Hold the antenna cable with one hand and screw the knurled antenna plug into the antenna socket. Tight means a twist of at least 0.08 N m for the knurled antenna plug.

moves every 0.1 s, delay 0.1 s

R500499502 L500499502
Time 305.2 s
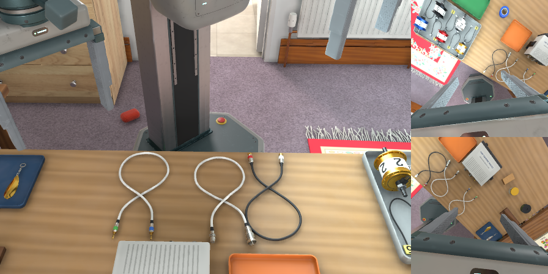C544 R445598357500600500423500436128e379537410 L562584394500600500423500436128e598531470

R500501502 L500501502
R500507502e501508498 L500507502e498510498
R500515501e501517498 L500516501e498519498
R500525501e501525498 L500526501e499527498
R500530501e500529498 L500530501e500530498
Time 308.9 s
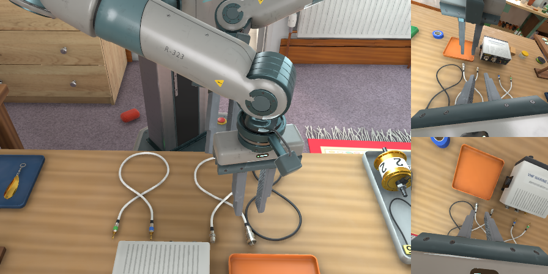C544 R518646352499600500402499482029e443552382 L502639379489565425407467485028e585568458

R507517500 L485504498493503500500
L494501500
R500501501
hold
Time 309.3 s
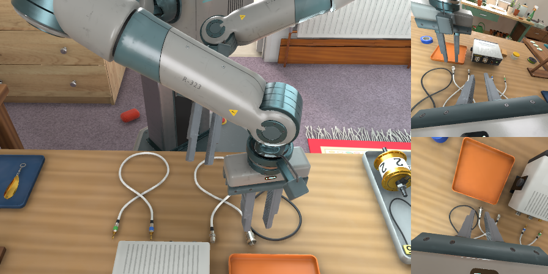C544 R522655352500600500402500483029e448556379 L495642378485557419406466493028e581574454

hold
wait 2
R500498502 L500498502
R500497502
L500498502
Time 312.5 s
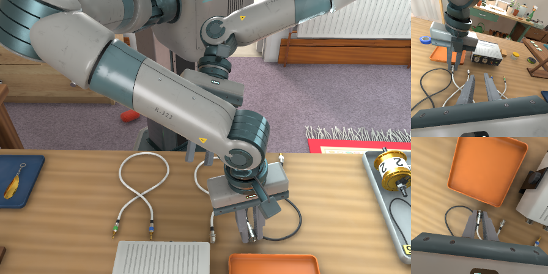C544 R520666353513599503403513480017e439564376 L494642377485557419406466493028e581574454

R478469503500505504500 L500498491
R465478504499508505500 L500499491
R458487505499510506500 L500499491
R453495505499511507500 L500499491
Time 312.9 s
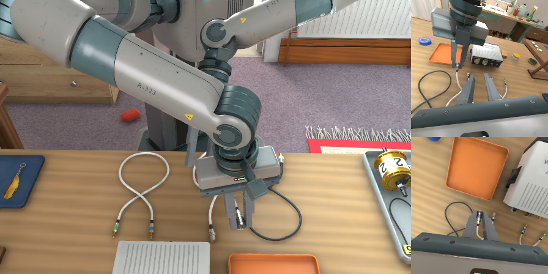C544 R512657353509600501401510486017e433559380 L494641374485557419406466493028e581575453

R454499504500511507500 L500499491
R458502500500509506500e477504505 L501499491
R465504496500508505500e482507502 L501499491
R477505493500505504500 L500498493
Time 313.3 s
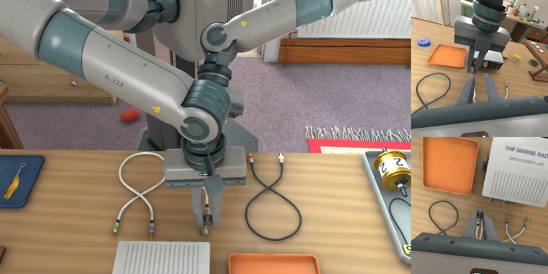C544 R497657354503600500400503498017e423558383 L494641370485557419406466493028e580576453

R489505492 L500498496
R497503495 L500499499
hold
L500499501
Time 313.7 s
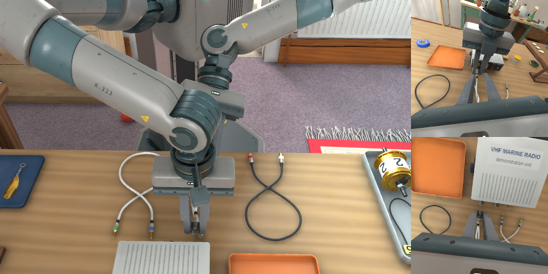C544 R493659351500600500400500502017e421559383 L494641368485557419406466493028e580576453

hold
hold
R500499498 L500502499500501500500
R500499495 L500506497500503500500e502503500
R500499493 L500511494500506500500
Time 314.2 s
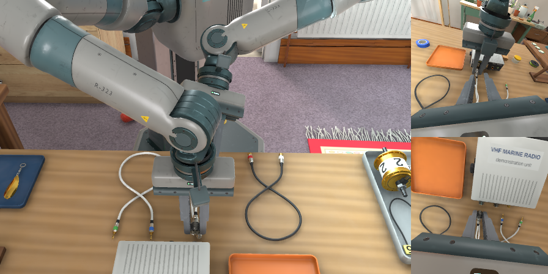C544 R493659351500600500400500502017e421559383 L494642368485557419406466494028e579576452

R500498493 L501515492500507500500
R500498494 L501517491500507500500
R500498495 L500518491500507500500
R500499496 L499518491499506500500
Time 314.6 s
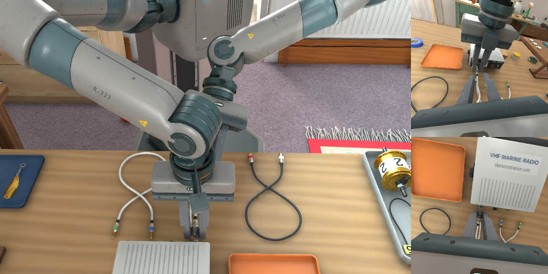C544 R493659348500600500400500502017e421560382 L494647365479557421406466500028e581579452

R500499497 L498518491
R500499497 L497518491e495516495
R500498496 L497518491500501500500
R500498495 L497517492
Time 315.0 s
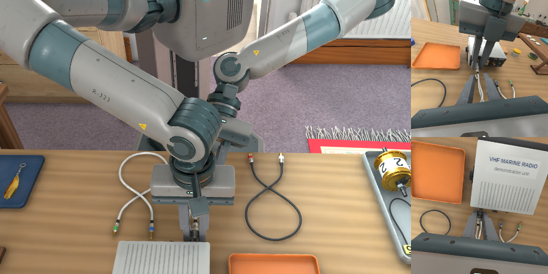C544 R493659347500600500400500502017e422560382 L494653362475557422406466505028e582586451

R500498495 L497515493
R500498496 L498511495
R500498496 L499507497
hold
